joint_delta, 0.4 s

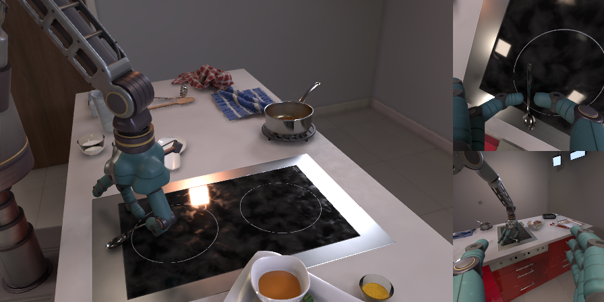R joints 16 34 0 121 76 67 -63, 616 6 380, 21 97 -13, 97 -22 -7, 202, tips 0 -119 232, 37 116 235, 0 116 235, -37 116 235. L joints 14 53 -43 88 26 44 158, 547 637 17, -9 -7 -99, 79 60 -11, 23, tips 0 27 207, 37 -160 210, 0 -24 210, -37 -164 206. Torso joints 248. Camera 1324 769 633, -87 9 -49, 13 99 -6

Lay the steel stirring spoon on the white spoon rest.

L504506503499503494498501t500500500i500495495m500500500r500500501
